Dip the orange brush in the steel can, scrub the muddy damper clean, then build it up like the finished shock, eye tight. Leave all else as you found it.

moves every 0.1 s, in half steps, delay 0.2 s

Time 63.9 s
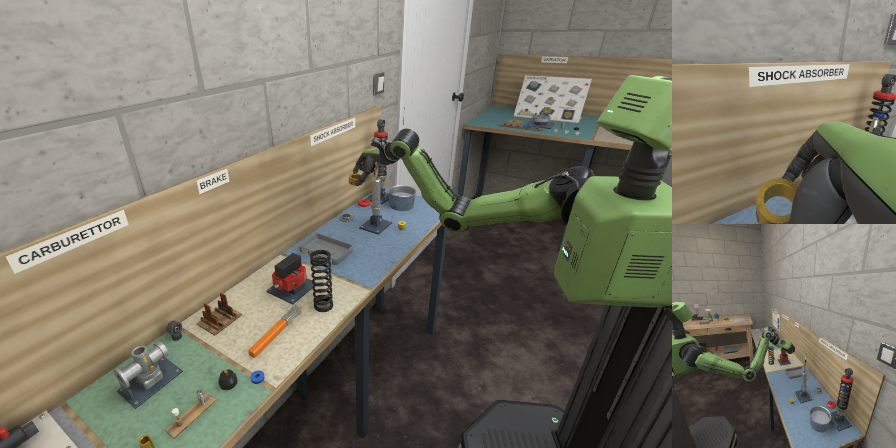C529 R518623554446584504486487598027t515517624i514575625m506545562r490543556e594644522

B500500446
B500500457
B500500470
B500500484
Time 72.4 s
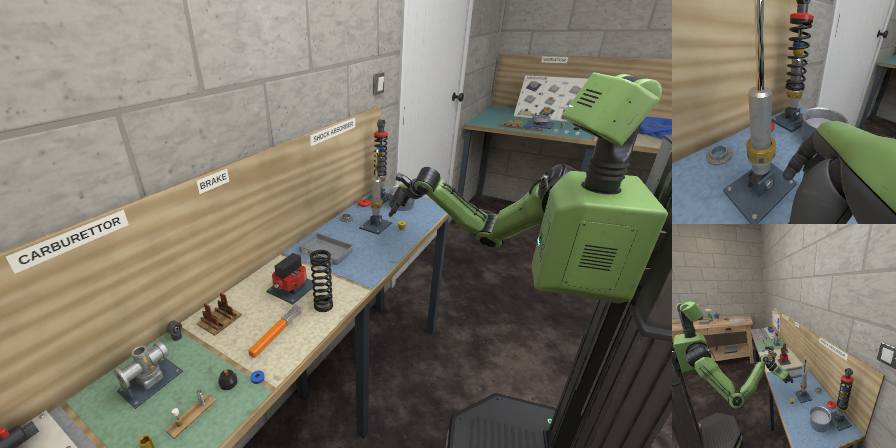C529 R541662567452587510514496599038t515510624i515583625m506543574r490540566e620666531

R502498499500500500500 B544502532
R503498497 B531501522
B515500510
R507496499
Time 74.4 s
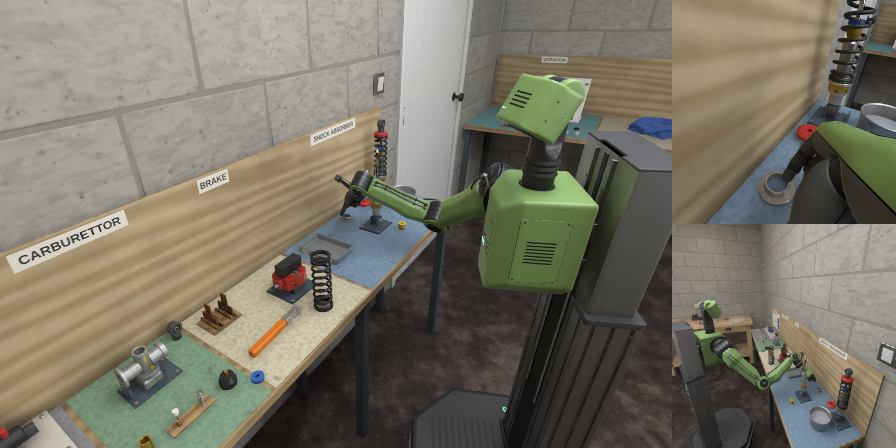C529 R506675596458589518540500592034t515513624i515581625m506543575r490541566e583657543

R517504522
R509500508502504499500
R504500502
R500500500500500500500
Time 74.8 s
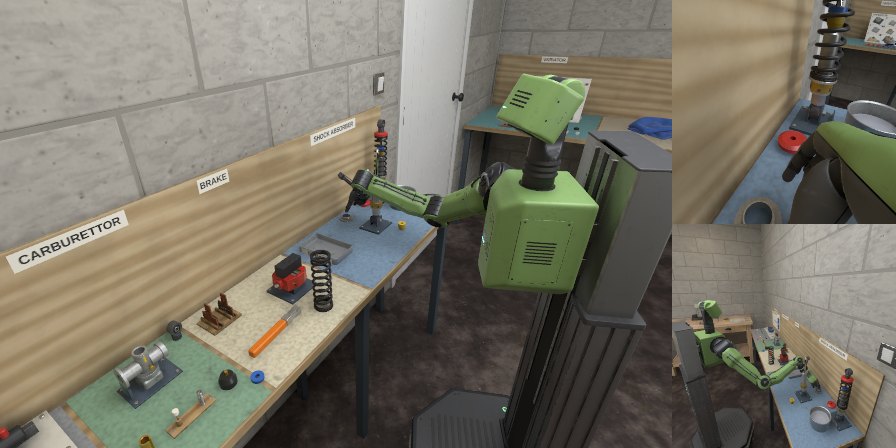C529 R511677607460589523550500586034t515513624i515581625m506543575r490541566e584655545

hold
R499502498
R493514504500494500500
R485530507500490500500
R479542510500486500500
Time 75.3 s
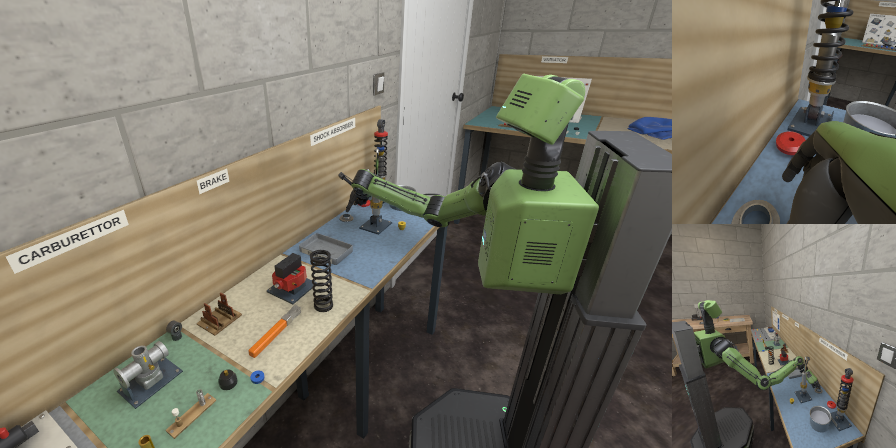C529 R511678607460589523550500586034t515513624i515581625m506543575r490541566e584655545

R479544510500486500500
R484536509501488502500
R488526505501490502500
R493516504
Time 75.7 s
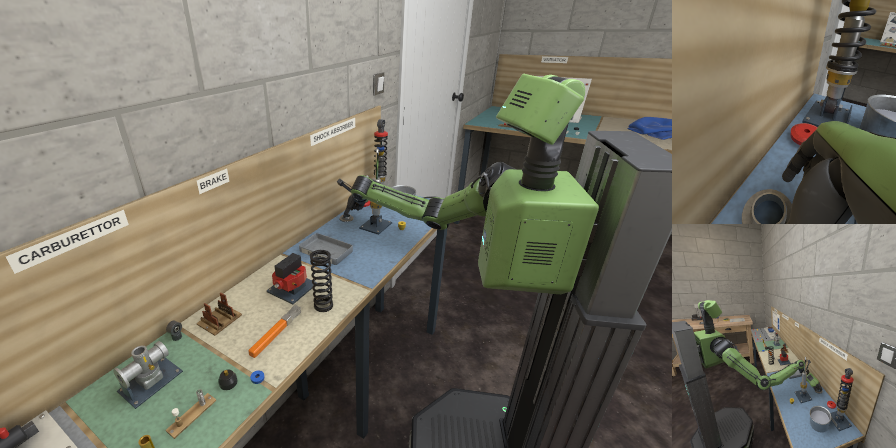C529 R508685609459589520543500590034t515513624i515581625m506543575r490541566e583656544

R496510501500496500500
hold
hold
hold
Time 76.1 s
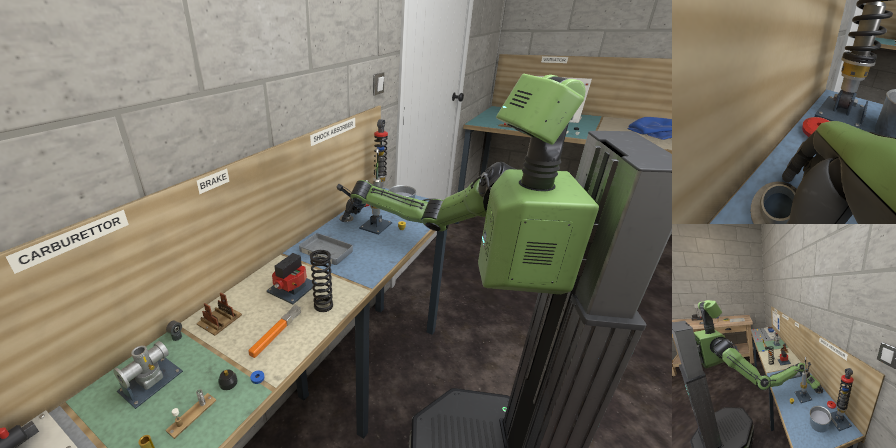C529 R506690610457589518538500592034t515513624i515581625m506543575r490541566e582657543

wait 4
R501500502
hold
hold
hold
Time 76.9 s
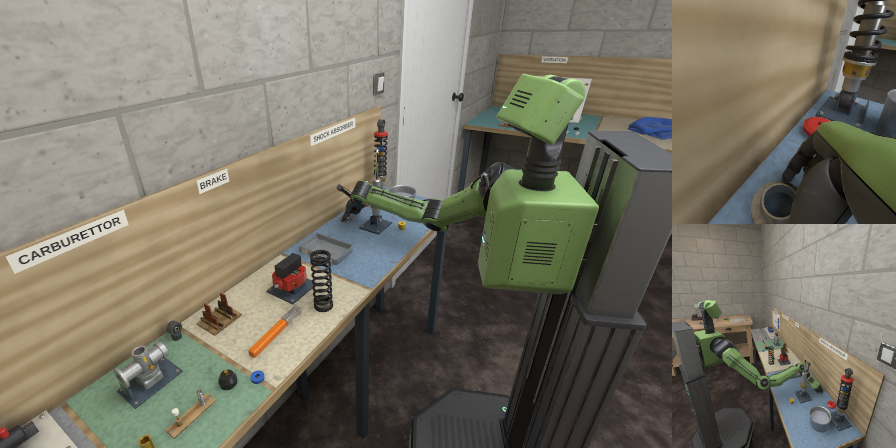C529 R506690610457589518538500593034t515513624i515581625m506543575r490541566e582657543

Rt500506500i500495500
hold
Ri500495500
Rt500504500i500495500
Ri500495500
Rt500504500i500498500
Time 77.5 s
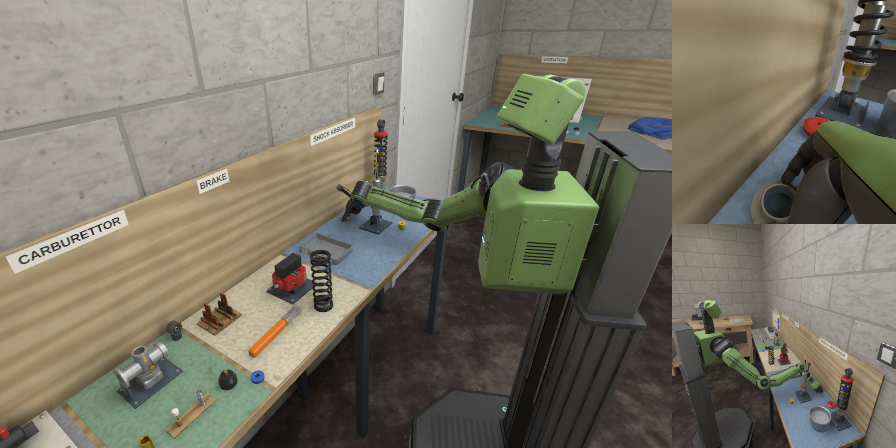C529 R506690610457589518538499593027t515518624i515576625m506543575r490541566e582657543

Rt499504500i500501500
Ri500495499m500500499
R500500500t500509498i501488498m500500497r500500498
Rt501514497i502482497r500500497
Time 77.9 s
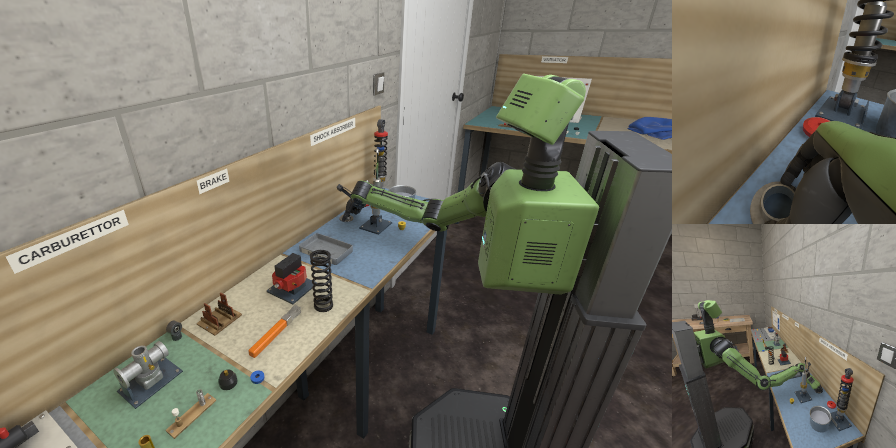C529 R506690610457589518538499593023t516521625i515575626m506543575r490541566e582657543

Ri502482496m500500497r500500497
Rt500511498i501488498m500500497r500500497
Rt500507499i500492499m500500497r500500497
Rm500500497r500500497
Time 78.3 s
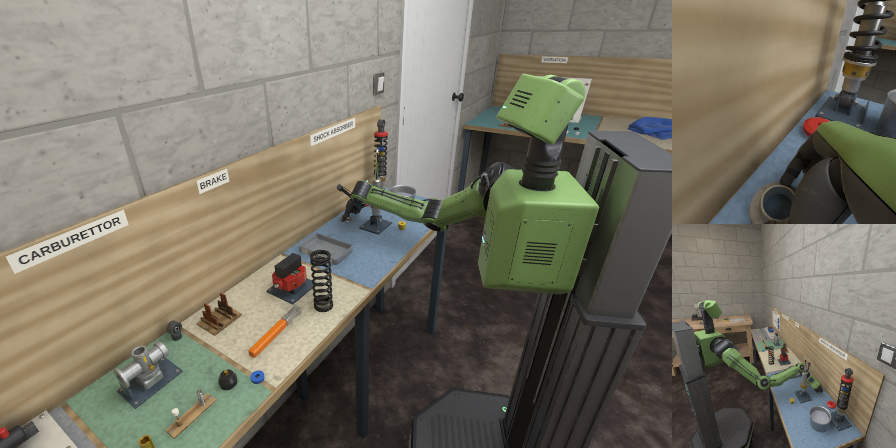C529 R506690610457589518538500593024t516520625i515574626m506544571r490541563e582657543

Rm500500497r500500497
R502490499500502500500m500500497
R507468496500508500500
R505444485500510500500m500501498r500501499
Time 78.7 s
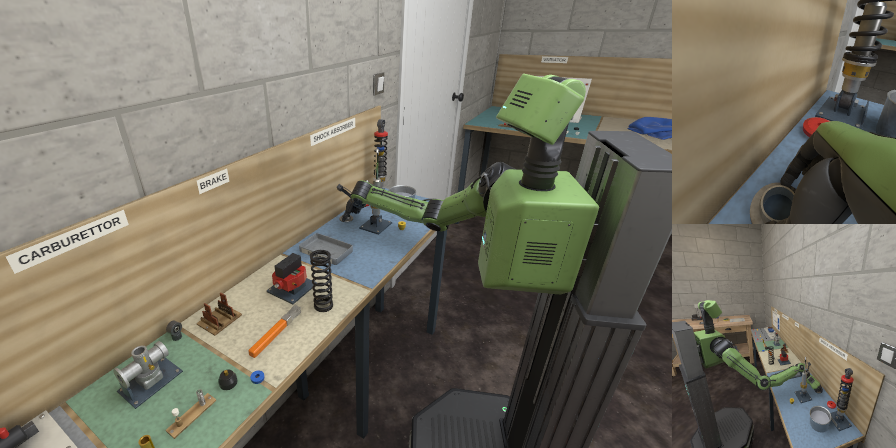C529 R506690610458589518538499592024t515520625i515574626m506544567r490541559e582657543

R498428470500508500500
R481420453500498503500t500509498i501491498r500501499
R461414439501488504500t501510498i502489498m500500499r500501498
R450414430501480504500t501512497i502487497m500500498
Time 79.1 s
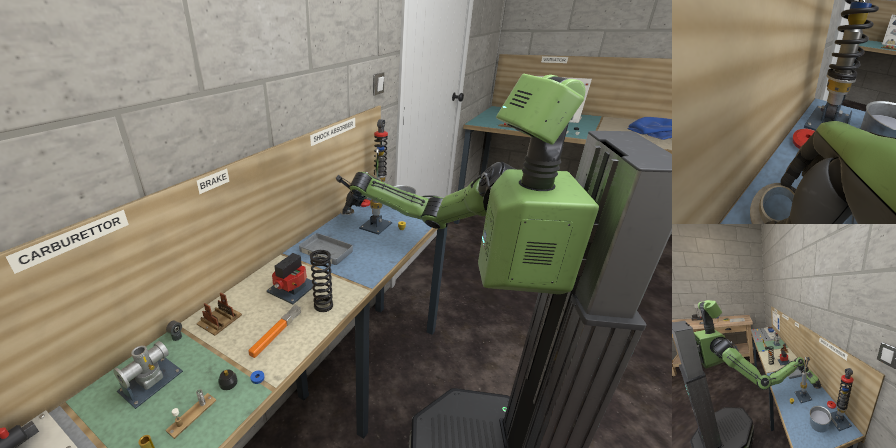C529 R506677606458589520543500590024t515520625i515574626m506545565r490542558e582655544

R452412426502476506500t501514497i502486497
R457410423504476505500t501515497i502484496
R465408419505474506500t501516497r500501500
R472408419505474506500
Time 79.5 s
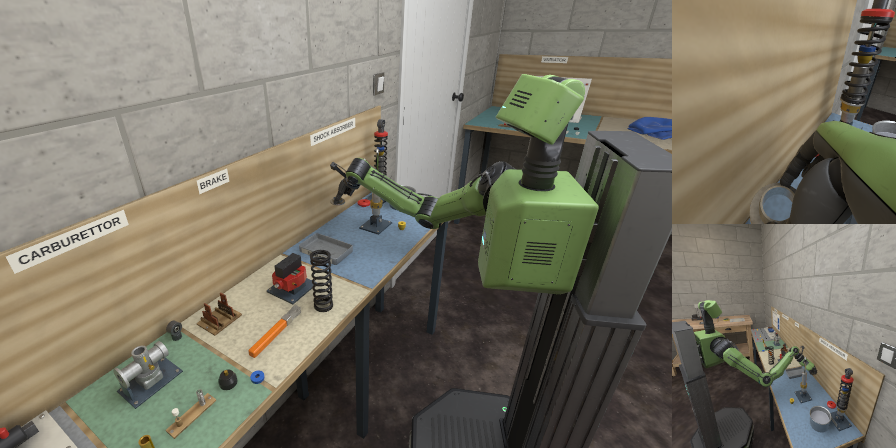C529 R497659591452586515529499596025t515519624i515573626m506545563r490543556e577654543

R479408418507476505500
R487414424508476506500
R494424431508480506500
R500444448504484505500
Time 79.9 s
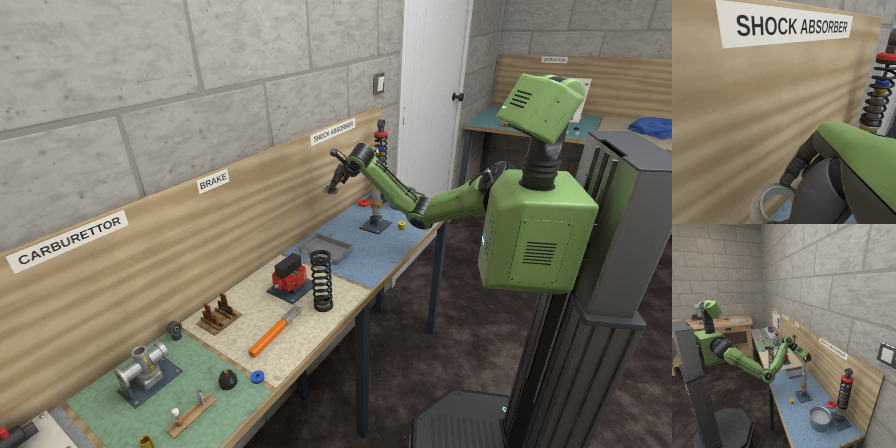C529 R492639573446584510511496599025t515519624i516573626m506545563r490543556e569653540

R500464466503490503500
R498482483
R500494494
hold
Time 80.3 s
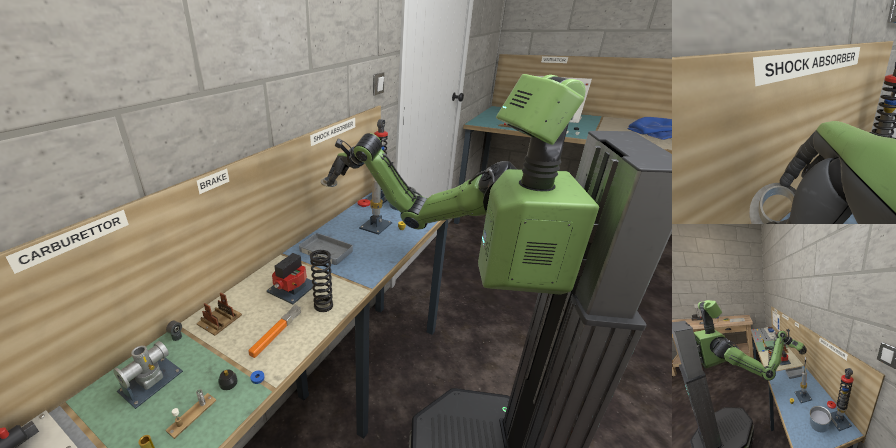C529 R492629564443582508502492600025t515519624i516573626m506545563r490543556e564651538

hold
B499500499
B492500494
B478500484
B463501471
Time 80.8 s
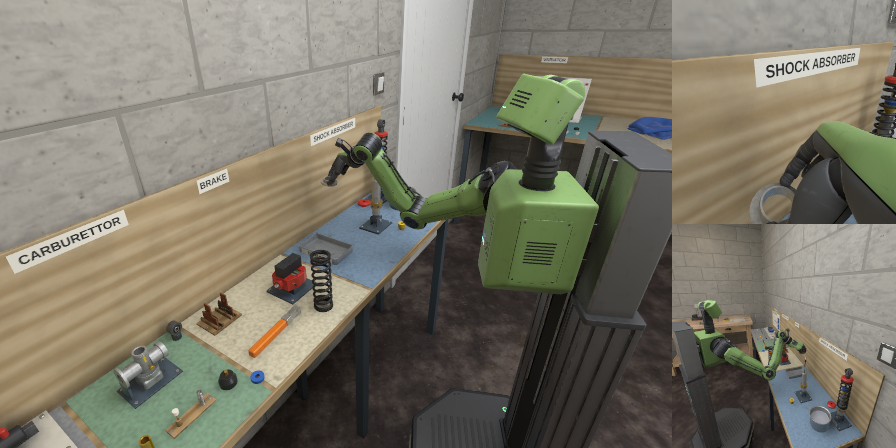C529 R492628563443582507502492600025t515519624i516573626m506545563r490543556e563651537

R511492498501500502500 B451502460
B444503455
B441503456
B444502460
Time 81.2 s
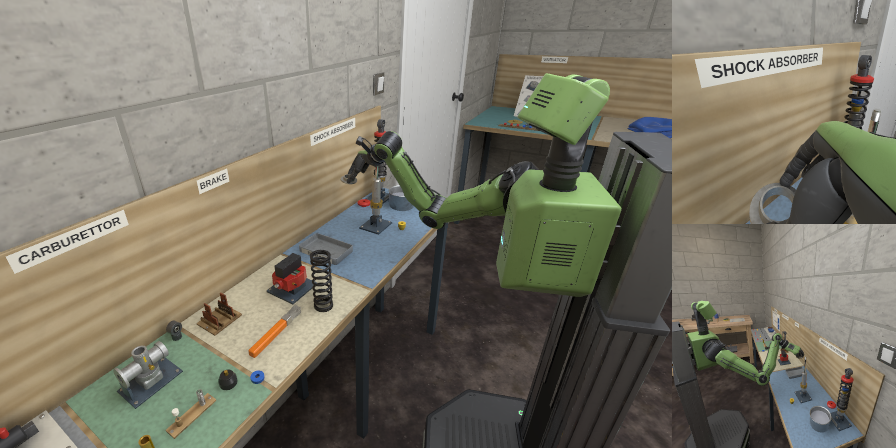C529 R515629569444582512509492599025t515519624i516573626m506545563r490543556e585651538

B452502466
R497500500 B464501473
B478501483
R493504501
